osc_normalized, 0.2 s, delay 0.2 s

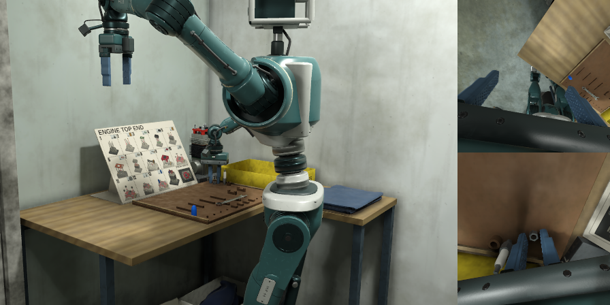R 344 -493 846, 0 -1 -100, 100 3 0, 22. L 430 231 1283, 0 0 -100, 0 -100 0, 110. Base. Camera -165 1453 1330, 22 -96 -18, -97 -23 2

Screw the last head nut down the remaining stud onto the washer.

[0.000, 0.000, 0.000, 0.000, 0.000, 0.000, 1.00, 0.000, 0.000, 0.000, 0.000, 0.000, 0.000, -1.00, 0.000, 0.000, 0.000]
